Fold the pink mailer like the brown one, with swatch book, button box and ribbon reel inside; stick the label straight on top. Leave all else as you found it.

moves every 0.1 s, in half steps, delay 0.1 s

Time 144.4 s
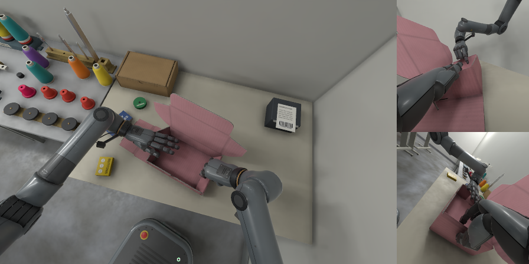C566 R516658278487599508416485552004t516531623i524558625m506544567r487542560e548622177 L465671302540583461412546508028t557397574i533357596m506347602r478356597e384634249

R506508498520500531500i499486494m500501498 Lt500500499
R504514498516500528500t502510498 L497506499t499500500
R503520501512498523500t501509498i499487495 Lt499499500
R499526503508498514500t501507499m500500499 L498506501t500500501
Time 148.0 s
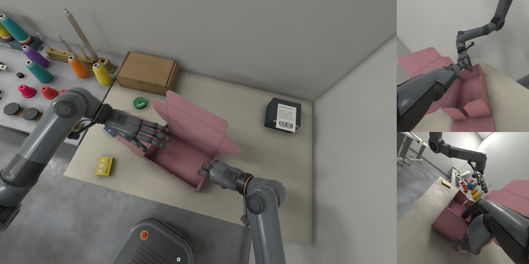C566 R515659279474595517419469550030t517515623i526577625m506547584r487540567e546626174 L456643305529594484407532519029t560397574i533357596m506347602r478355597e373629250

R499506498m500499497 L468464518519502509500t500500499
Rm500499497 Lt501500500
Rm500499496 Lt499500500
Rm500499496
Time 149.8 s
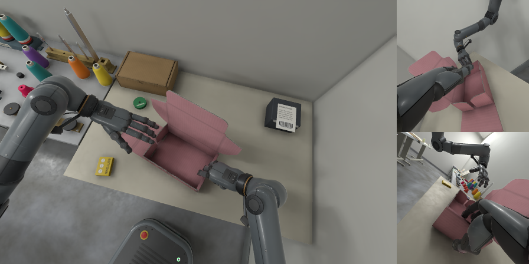C566 R515659278474595516419469550028t517515623i526577625m506544575r487540567e546626173 L451637308524597494406525523026t579427594i531373611m506397625r481387617e368625252

Lt447556510r502530454
Lt471529498
Lt487511497r500501494
Lr500500498
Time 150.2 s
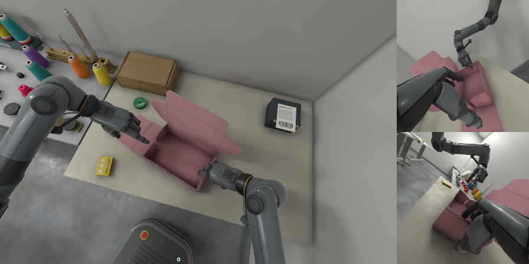C566 R515659278474595516419469550028t517515623i526577625m506544575r487540567e546626173 L451637308524597494406525523066t523509623i529396624m506456576r487460569e368625252

hold
Lt498500500
R498492501t500495500i501505500 L499506503501498502500t499496501i500504501
R493470503t500490500i501511500 L497522512502498504500t499491502i499510501
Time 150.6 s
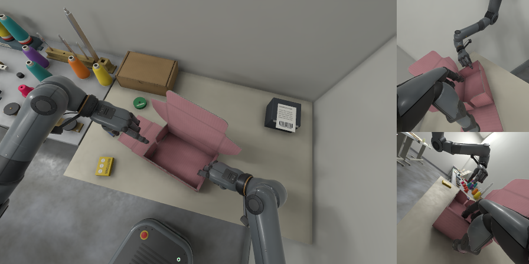C566 R515659278474595516419469550028t517515623i526577625m506544575r487540567e546626173 L451637308524597494406525523070t517513622i529396624m506456575r487460567e368625252

R487448506t500485500i502515500 L494538522501498506500t500489501i499510500
R486434508t500482500i502517500 L493542525501498506500t500488500i499508499
R480438513497506497500t500483499i502516500 L491542524502498506500t500489496i499508494
R463464525489522489500t500486498i501513499 L492542523502498506500t500488488i499511487
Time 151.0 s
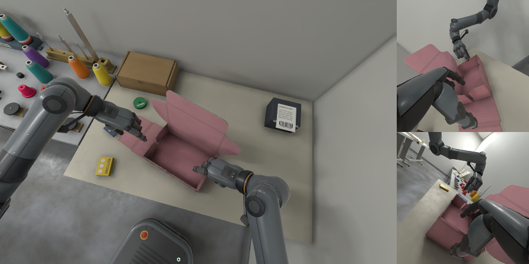C566 R513650280474595516419469550051t517501624i528592625m506544575r487540567e547624175 L450643312520598495405521521052t517501624i528408625m506456575r487460567e369625253

R447490534482536484500 L493542525502498506500t500488485i499511485
R442498538479542481500 L493542525501498506500t500491492i500505495
R442502538481544480500 L493542525501498506500t500491499i499507499m500500498r500500498
R448508535481542480500 L492542523502498506500t500499497i500502497m500500499r500500499
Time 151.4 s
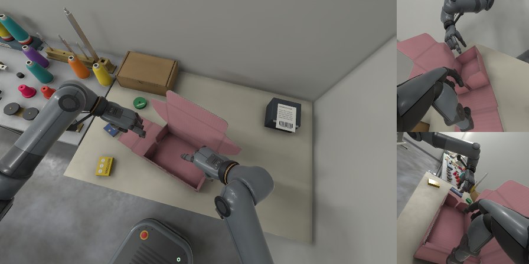C566 R504645286488599508430485570070t517488622i529605624m506544575r487540567e546622182 L448653318516599496404517520031t517486610i527422612m506456575r487460567e371625254

R460524528484536483500 L492542523503498507500t501496498i500505497r500500499
R477558517492520491500 L492542523503498507500t501488497i499511496m500500497r500500498
R492586506498506496500 L495534519502498506500t500501498i500498499m500500501r500500501
R504596498 L498518510
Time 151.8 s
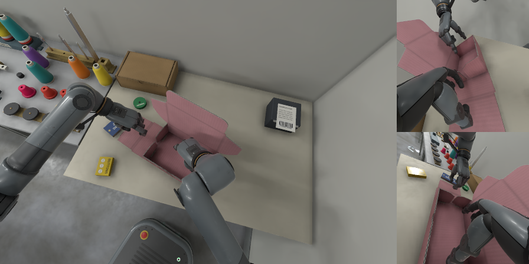C566 R496649291500600499448501585071t517487622i529605624m506544575r487540567e540623191 L446661322512599497403512519024t518482609i526426610m506456574r487460566e373625256

R507586495503500501500 L501504502
R502564495505500502500
R501536497508500503500
R499516498
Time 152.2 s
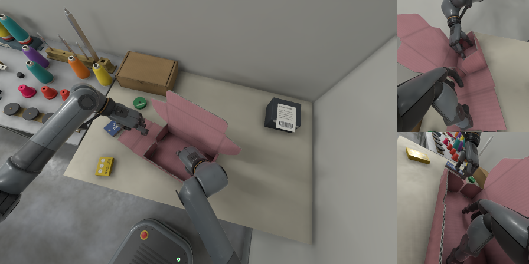C566 R496670291500600500449500586071t517487622i529605624m506544575r487540567e537627187 L446665324510599498402510519027t517483607i527423609m506456575r487460567e374625257

R508510492
R525510478
R540510466t501501501
R545510459501498502500
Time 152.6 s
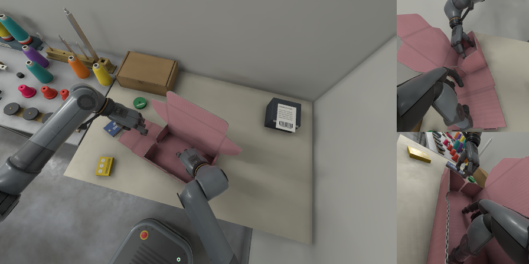C566 R498670290500600502449498586071t517487622i529606624m506544575r487540567e538628184 L446665324510599498402511519027t517483607i527423609m506456575r487460567e374625257

R542510465
R524512479
R508514494t499499499
R499520503
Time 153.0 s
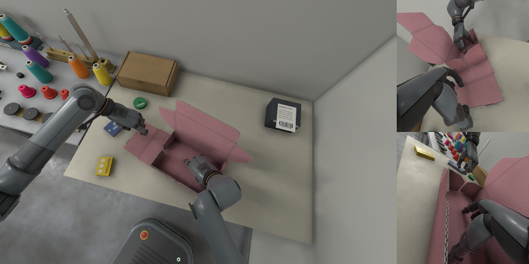C566 R504670283499600502448498586069t518489622i529606624m506544575r487540567e542627178 L446664324510599498402510519027t517483607i527423609m506456575r487460567e374625257

R497522503t499499499
R498520501
hold
Rt500502502
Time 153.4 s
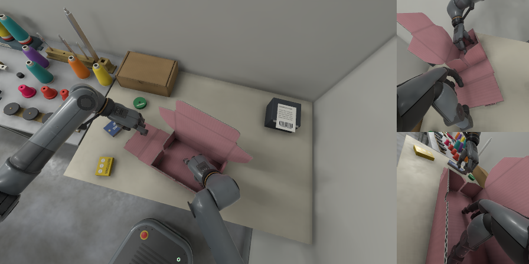C566 R504671284499600502448498586072t517485620i529604624m506544575r487540567e541628179 L446664324510599498402510519027t517483607i527423609m506456575r487460567e374625257

Rt500503502i500502499 L499502503
Rt500504502i500503499
Rt500505502
R501520497t500506502i500503499 L502500506
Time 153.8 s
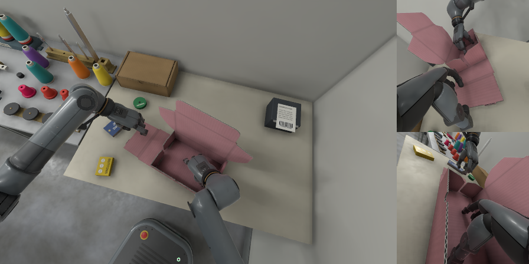C566 R504671285499600502448498586073t517484621i529604624m506544575r487540567e541628179 L446664324510599498402510519027t517483607i527423609m506456575r487460567e374625257

Rt500507502
L502502504
Rt500508502
Rt501508503
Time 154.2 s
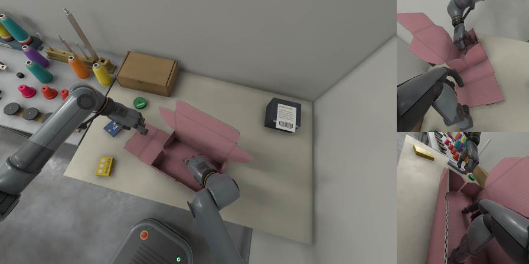C566 R504671284500600502448498586074t516484621i529605624m506544575r487540567e541628179 L446664324510599498402510519027t517483607i527423609m506456575r487460567e374625257

Rt501509503
Rt501509503
Rt501510503i500503499 L501510502
R501520497 L504530498
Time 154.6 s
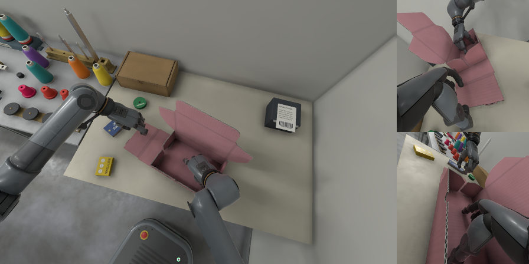C566 R504671284500600502448498586073t516485621i529605624m506544575r487540567e541628179 L446664324510599498402510519027t517483607i527423609m506456575r487460567e374625257

Rt501511503 L503546497
R502520499 L502540499500498500500
L504524498
Rt501511504i500501500 L509512496
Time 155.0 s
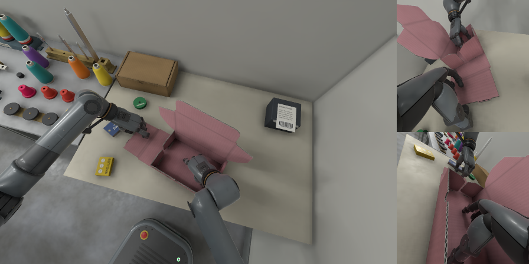C566 R504671284500600501448499586074t517485621i529607623m506544575r487540567e541627179 L446672324511599498402511518027t517483607i527423609m506456575r487460567e375626255

L515504494
Rt501512504i500499500 L517504495t500501501
L514500496
L512496497
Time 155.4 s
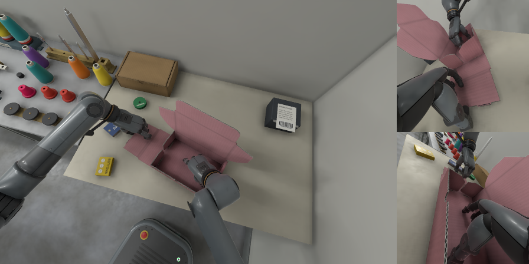C566 R504671284500600501448499586073t517485621i529607623m506544575r487540567e541627179 L448672322510599499402510518028t517485608i527423609m506456575r487460567e375627255

Rt502513504 L512490497
L512482497499500503500t501498499
Ri500499500 L514476496500500504500t502497498
Rt502514504 L519470494501500506500t502496498
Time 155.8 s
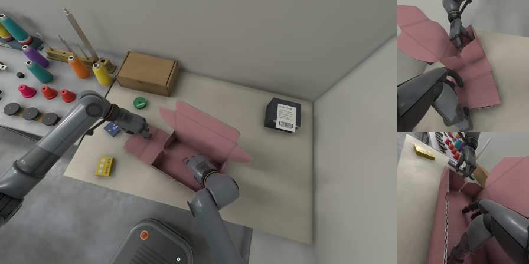C566 R504671284500600501448499586073t517485621i529606623m506544575r487540567e541627179 L448669322509600499402509518031t516487609i527423609m506456575r487460567e375627255

Ri500498500 L524468490501500506500t502495497
Rt502515504i500496501 L529468487500500504500t503495497e509500505
Ri500494502 L522476491501500502500t503494497e506504499
Rt502516505i499492503 L497492503503500492500
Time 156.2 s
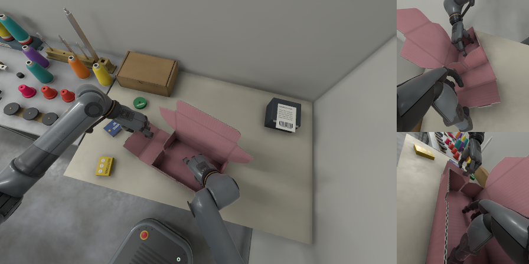C566 R504671284500600501448499586074t517485621i529606623m506544575r487540567e542627179 L450663321504600500402504518030t516486609i527423609m506456575r487460567e375625257

Rt502517505i499490503 L474516515507500482500
Ri499489503 L472540516509498476500
Ri499488503 L484550509508498477500t500501500
R499520498t502517505i499487503 L502540499504498483500t499503501
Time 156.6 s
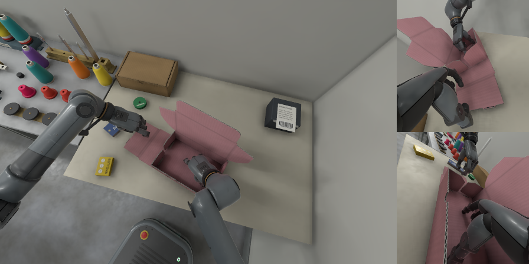C566 R504671284500600502449499586072t517486621i529604624m506544575r487540567e542627179 L447666323517598506403516518024t519481606i527423609m506456575r487460567e373628253

Ri499487503 L517520493500498489500
Ri499487503 L522500491495500493500t499502501
Rt503518505 L522480491496500495500t499501501
L518460492498500494500
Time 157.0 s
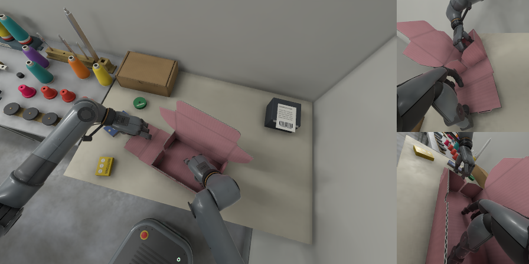C566 R504670284499600502448498586070t517486621i529601625m506544575r487540567e541628179 L451669321525597505404524517027t518484607i527423609m506456575r487460567e374630249

R499522498 L518448492496500491500
Rt503519504 L524436490497500488500
L535432485497500488500
L545434478497500488500
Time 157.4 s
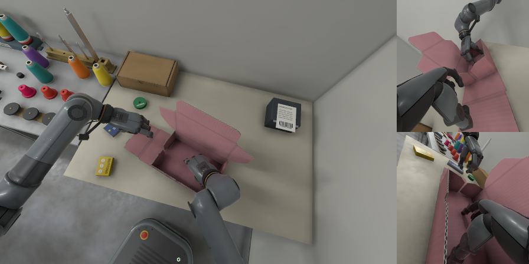C566 R504670285499600502448498586069t517486622i528600625m506544575r487540567e541628179 L456656318532595504406531517028t517484608i527423609m506456575r487460567e374630249

R501522497 L554438475498502490500
L563446469498502494500
L569458464498500496500
Rt502518504 L573470462
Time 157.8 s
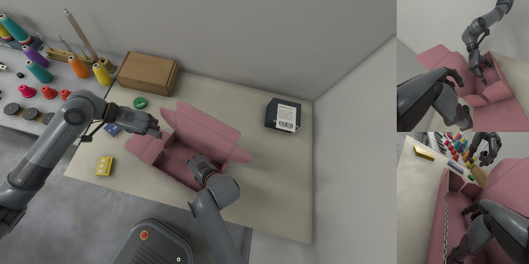C566 R504670285499600502448498586068t517487622i528600625m506544575r487540567e542627179 L468642311537593502408536517028t517484608i527423609m506456575r487460567e376631250

L571480463499500498500
L559492470
L537496484
L496488506497500503500
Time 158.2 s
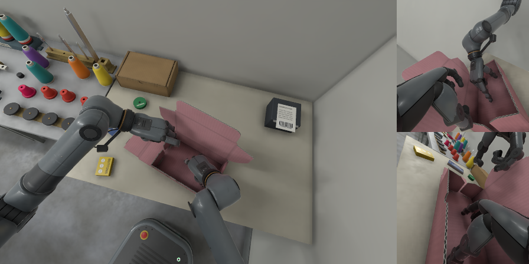C566 R504670284499600502448498586068t517487622i528600625m506544575r487540567e542627179 L481638303538592502409537517028t517484608i527423609m506456575r487460567e381632251

L461478530498502510500e493484520
L445472550497506514500
L440474554498506516500
Rt503517505 L430488539497496512500
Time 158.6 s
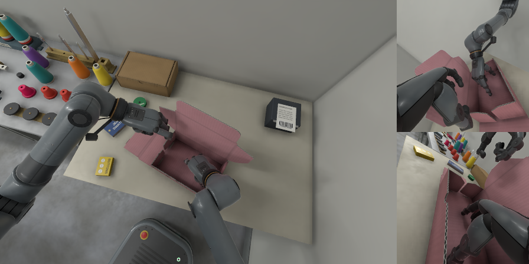C566 R504670284499600502448498586067t517488622i528599625m506544575r487540567e542627179 L473633310531595500407530519028t517484608i527423609m506456575r487460567e381629256

Rt502516504 L422502520497486508500
Rt502514504 L419506513498482505500
L419508513496482506500
L419508513495482504500
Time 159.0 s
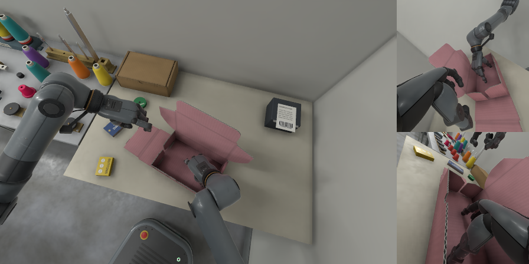C566 R504670285499600502448498586067t517488622i528599625m506544575r487540567e542627179 L455633314525597501404525509028t517484608i527423609m506456575r487460567e373626254

L421508514495482504500
Rt502513503 L419508513496482506500
L429506513496484506500
Ri499492501 L462504508
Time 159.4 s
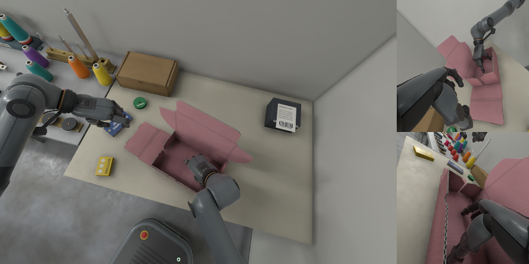C566 R504670285499600502448497586067t517487622i528598626m506544575r487540567e541627179 L437634316522598502403522495028t517484608i527423609m506456575r487460567e364625247

hold
L502502504501500502500
hold
Ri499491502
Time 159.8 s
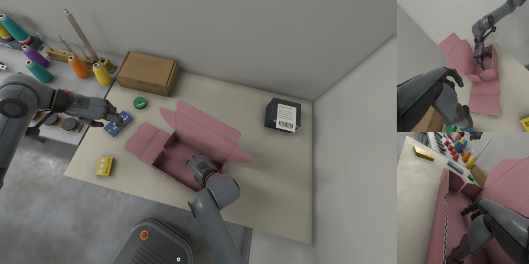C566 R504670285499600502448498586068t517487622i528599625m506544575r487540567e541627179 L434634316521598502402521492028t517484608i527423609m506456575r487460567e361625245

Rt502513504
Rt502512503
Rt502511503 L504504505
Rt502510503
hold
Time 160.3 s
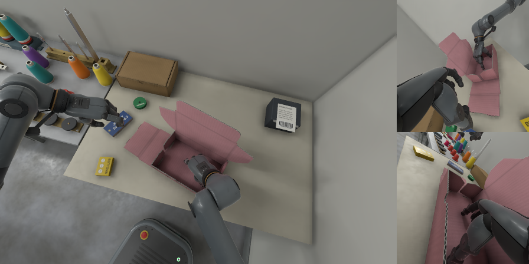C566 R504670285499600503448497586068t517487622i528598626m506544575r487540567e541627179 L434634317521598502402521492028t517484608i527423609m506456575r487460567e361625245

hold
Li500500501
Ri499492501 Lt500502505i500496507
Lt500511512i501486514
Ri499493501 Lt500522514i502477513
Rt502511503 Lt500525509i502478507
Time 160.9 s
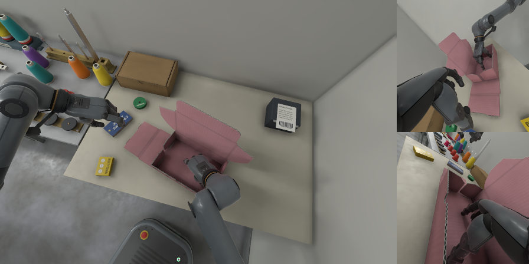C566 R504670285499600503448497586068t517487622i528598625m506544575r487540567e541628179 L434634317521598502402521492034t517487614i527417617m506456575r487460567e361625245

Ri499492502
Li500495499
Lt500503499
hold
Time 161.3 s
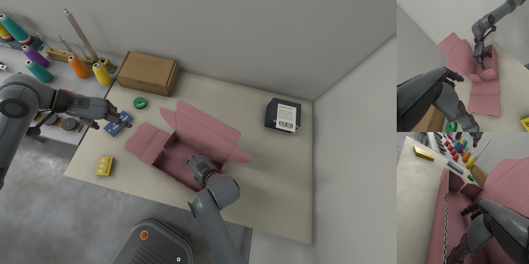C566 R504670285499600503448497586068t517487622i528598626m506544575r487540567e541628179 L434634317521598502402521492069t517511622i529396624m506456575r487460567e361625245

hold
Ri499493501
Ri499494501
hold
Rt502510503
Ri499494501
hold
Ri499495501
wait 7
Rt502509502
hold
hold
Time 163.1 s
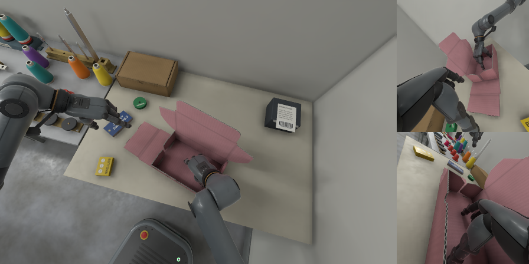C566 R504670285499600503448497586068t517487622i528598626m506544575r487540567e541627179 L434634317521598502402521492069t517513622i529398625m506456575r487460567e361625245

hold
hold
hold
Rt502508502
hold
hold
Rt502507502
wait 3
Rt501506501
hold
hold
Rt501505501
hold
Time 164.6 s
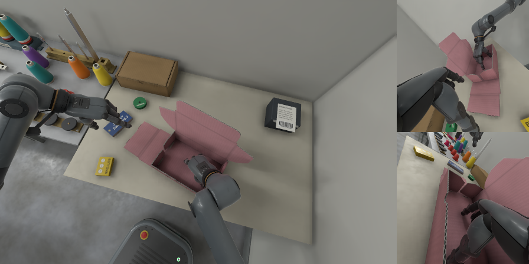C566 R504670285499600502448498586068t517487621i528599625m506544575r487540567e542627179 L434634317521598502402521492070t517513622i529397625m506456575r487460567e361625245

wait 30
Ri499494501
hold
hold
hold
Ri499493501
hold
hold
Ri499492502
Ri499491502
hold
hold
hold
hold
hold
hold
hold
hold
hold
hold
hold
L505510507500502500500t500488502i499506501
L509518507499504503500t500484501i499511501
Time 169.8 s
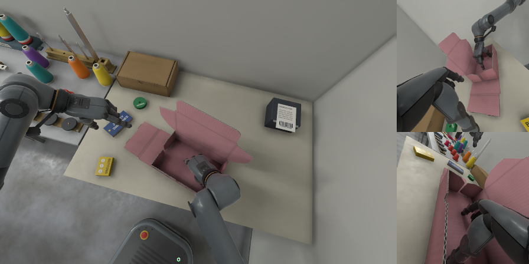C566 R504670285499600502448498586068t517486621i528599625m506544575r487540567e542627179 L434634317521598502402521492070t517513622i529396624m506456575r487460567e361625245

L512520508499506503500t500484497i499510500
L510520509499506503500t500488492i499507499
L510522509t501488485i500507493
L510522509501504502500t500490487i499511487
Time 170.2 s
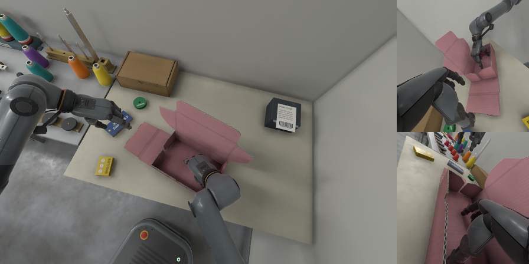C566 R504670285499600502448498586068t517486621i528599625m506544575r487540567e542627179 L436638318519598501402519496045t517494620i528409625m506456575r487460567e363625247

L511520506501506502500t500496494i499511485
L511520506499506503500i500505494
L510520509499506503500t501493498i500504501m500500499r500500499
L510520509501506502500t500499499i500501498m500500501r500499500
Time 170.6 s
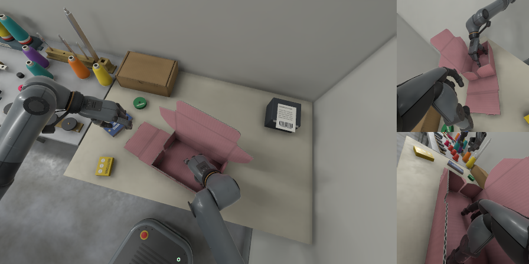C566 R504670285499600502448498586068t517486621i528599625m506544575r487540567e542627179 L438642319518598500402518500030t517486609i527422611m506456575r487460567e364625248

L510522509501506502500t500497500i500504498m500500499r500500499
L511522506499504503500t500492498i499510493m500500497r500500497
L511520506499504503500t500501500i500498500m500500501r500501500
L510518509501506502500i500497499m500500501r500500501
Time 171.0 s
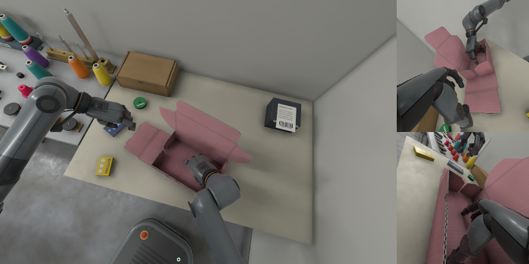C566 R504670285499600502448498586068t517486621i528598625m506544575r487540567e542627179 L440646320516599499401516504023t517481608i526427610m506456574r487460565e366625250

L510520509501506502500m500500502
L513526510500506504500t500503500
L523544514501512506500
L529566518501518506500
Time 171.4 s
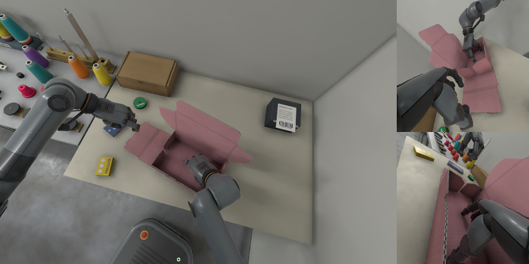C566 R504670285499600502448498586068t517486621i528598625m506544575r487540567e542627179 L442650321515599499401515508026t517483608i527424609m506456575r487460566e369625253

L522580517500514504500
L509582511499506503500
L501570506501502502500
L501550502
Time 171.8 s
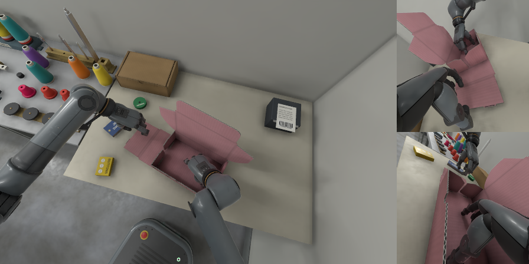C566 R504670285499600502448498586068t517486621i528599625m506544575r487540567e542627179 L447666324511599498402511518027t517484608i527424609m506456575r487460566e375626256

L500528500
hold
hold
hold
